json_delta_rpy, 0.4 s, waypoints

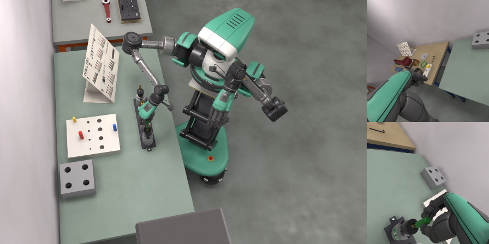R 471 -188 220, 0 0 -100, 93 -37 0, 9, tips 15 33 124, 24 56 126, 7 57 125, -10 42 58, -21 41 53. L 438 153 539, 0 0 -100, -100 0 0, 96, tips 15 12 123, 21 -106 124, 4 -106 125, -13 -107 122, -28 -104 102. Base. Camera 1299 337 1834, -49 -19 -85, -47 88 8

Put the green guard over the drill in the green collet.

{"right": {"position": {"x": 0.0, "y": 0.0, "z": -26.0}, "rotation": {"roll": 0.0, "pitch": -0.1, "yaw": 0.0}, "grip": 0.00, "thumb": {"thumb_x": 1.1, "thumb_y": 6.4, "thumb_z": -1.5}, "index": {"index_x": -1.1, "index_y": -4.7, "index_z": -0.8}, "middle": {"middle_x": -0.3, "middle_y": -1.2, "middle_z": -0.8}, "ring": {"ring_x": -0.1, "ring_y": -0.7, "ring_z": 0.5}, "little": {"little_x": -0.1, "little_y": 0.1, "little_z": 0.4}}, "left": {"position": {"x": 0.1, "y": 0.1, "z": -0.1}, "rotation": {"roll": 0.1, "pitch": 0.1, "yaw": 0.1}}, "base": {"forward": -0.1, "left": 0.3, "turn_left": 0.0}}
